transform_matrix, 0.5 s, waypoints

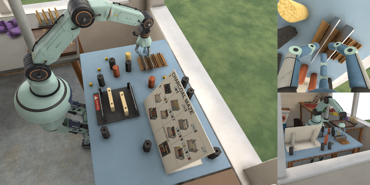R 572 103 90, 0 0 -100, 100 2 0, 25, tips 0 -21 147, 18 11 147, -18 10 147. Base. Camera 321 -721 932, 14 53 -84, 97 -24 1
matrix: -0.019 1.000 -0.003 0.572 1.000 0.019 -0.005 0.103 -0.005 -0.003 -1.000 0.090; gripper: 0.025; thumb: 0.000 -0.021 0.147; index: 0.018 0.011 0.147; middle: -0.018 0.010 0.147
base: 0.000 0.000 0.000

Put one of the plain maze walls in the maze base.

matrix: -0.019 1.000 0.005 0.572 1.000 0.019 -0.002 0.094 -0.002 0.005 -1.000 0.065; index: 0.018 0.010 0.146
